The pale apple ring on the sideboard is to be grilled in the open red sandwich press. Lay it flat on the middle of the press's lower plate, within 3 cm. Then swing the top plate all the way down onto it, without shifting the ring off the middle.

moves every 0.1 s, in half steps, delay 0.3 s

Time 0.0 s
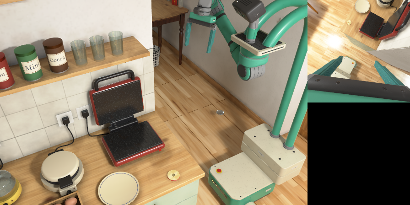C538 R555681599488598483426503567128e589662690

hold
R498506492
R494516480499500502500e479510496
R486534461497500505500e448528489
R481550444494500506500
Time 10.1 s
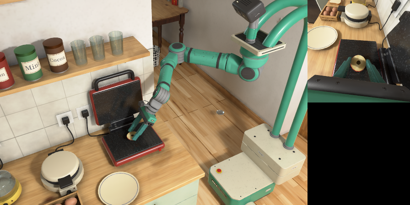C538 R466781542442578478464500593058e533715650

R500500500500500500497
R500502500500500500497
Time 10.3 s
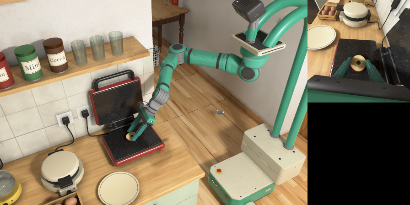C538 R465782542441578478465500594058e534717651

R500506500500500500497
R499510497498500499497
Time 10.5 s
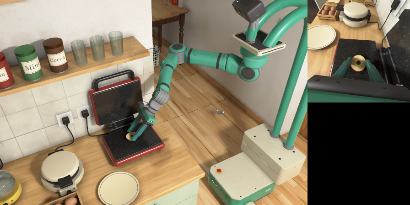C538 R465782542441578478464500593058e534716651

R498512499498500499497
R500510500
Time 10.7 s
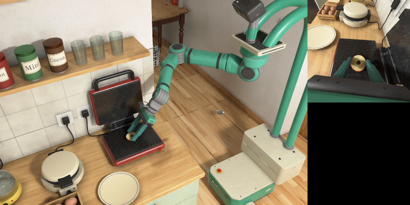C538 R465782543441578478464500593058e534717651

R500506500
R500504500500500500522
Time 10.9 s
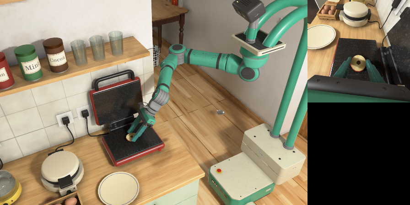C538 R465784542442578477464500593058e534717651

hold
hold
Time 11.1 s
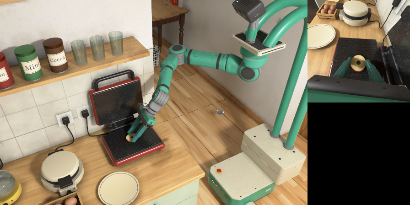C538 R465785542442578477464500593058e534718651

hold
hold
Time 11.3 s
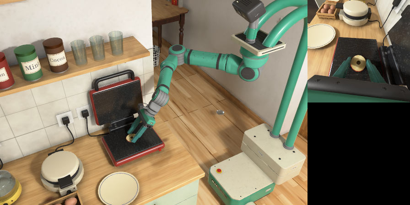C538 R465785542442578477464500593076e534719651

hold
R500484500505500503500
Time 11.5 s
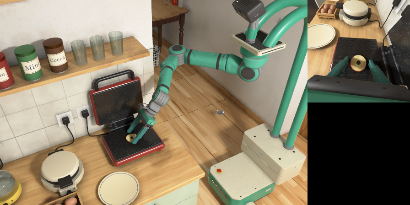C538 R465785542442578477464500593080e534719651

R498466503511500505500
R498444508517500506500
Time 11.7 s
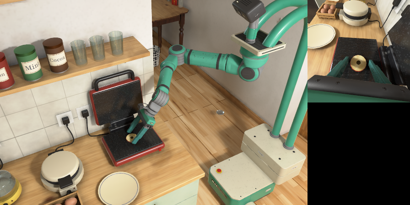C538 R465785542442578477464500593080e534719651

R498430515524500510500e493422472
R497428520529500511500
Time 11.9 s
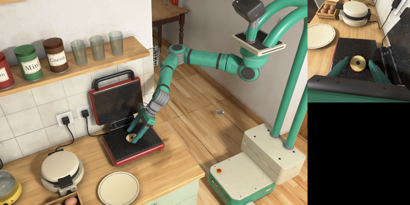C538 R465783543440578479464497593080e533718650

R497434524530500512500
R498438527530498512500
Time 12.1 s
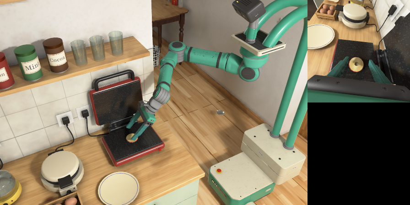C538 R464776544438577485464490593080e533712648

R496440530532498513497
R496444530532500513497
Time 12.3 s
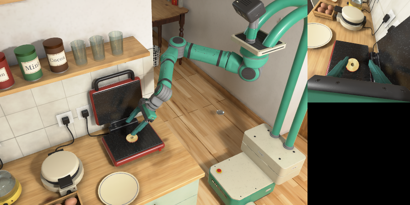C538 R464770545436576491465481592080e532703645

R497446531532500513497
R496448533534500514500e505460477
